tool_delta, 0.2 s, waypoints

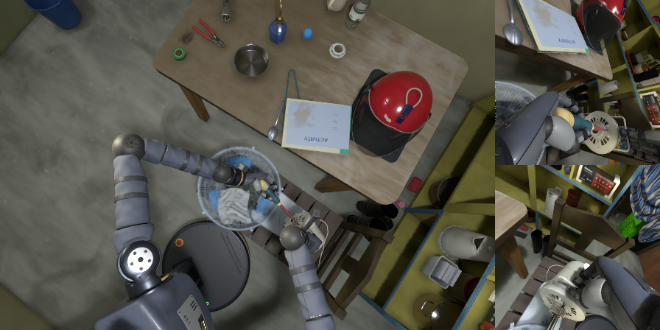R 213 1010 -119, -2 97 25, 76 18 -62, 0, tips 16 44 123, 22 52 126, 5 47 122, -12 44 120, -27 49 109. L 87 1025 13, 61 22 -76, -59 -51 -62, 14, tips 23 -30 123, 25 -60 125, 6 -57 123, -10 -44 56, -22 -41 51. Camera 1897, -1 99 13, 100 1 0

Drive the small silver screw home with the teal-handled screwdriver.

R500498505500499500501t502532482i496472485m500496497r501497498l501497499 L498503505497501479487t500470488i496517493m499513493r500500500l501500501
